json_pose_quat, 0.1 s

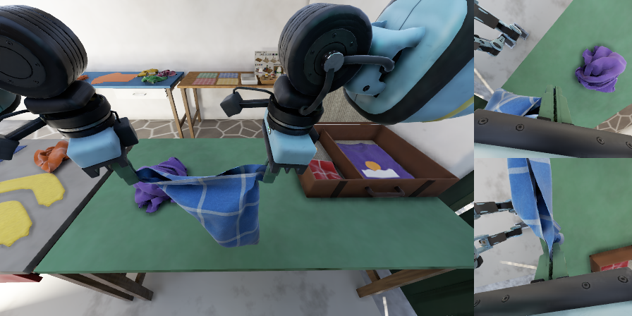R 375 -61 1149, 8 9 -99, 100 1 8, 2. L 374 210 1146, 9 0 -100, 85 51 8, 2. Base. Head 0 41. Camera 163 2 1378, 75 0 -66, 0 -100 0
{"right": {"position": [0.375, -0.061, 1.149], "rotation": [0.002, -0.702, -0.710, -0.061], "gripper": 0.002}, "left": {"position": [0.374, 0.210, 1.146], "rotation": [0.038, 0.493, 0.869, 0.022], "gripper": 0.002}, "base": [0.000, 0.000, 0.000], "head": [-0.001, 0.722]}

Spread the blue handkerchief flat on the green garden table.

{"right": {"position": [0.380, -0.063, 1.147], "rotation": [0.005, -0.702, -0.710, -0.059], "gripper": 0.001}, "left": {"position": [0.379, 0.209, 1.144], "rotation": [0.035, 0.493, 0.869, 0.022], "gripper": 0.004}, "base": [0.000, 0.000, 0.002], "head": [-0.001, 0.724]}
